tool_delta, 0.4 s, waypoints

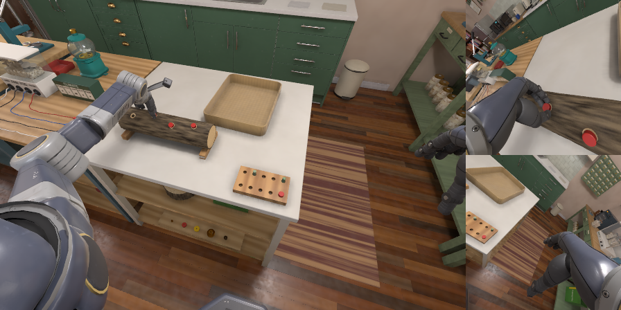R 349 305 207, 0 100 0, 27 0 96, 96, tips 15 -12 123, 21 106 124, 4 106 125, -13 107 122, -28 104 102. L -321 542 677, 2 100 6, 40 5 -92, 12, tips 14 -31 124, 24 -58 125, 6 -58 125, -11 -42 56, -22 -42 51. Camera 670, 0 76 64, 100 0 0

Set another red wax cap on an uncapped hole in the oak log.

R500501500 L500500498500500500488t501490497i499506498m500505498r500500500l500500500
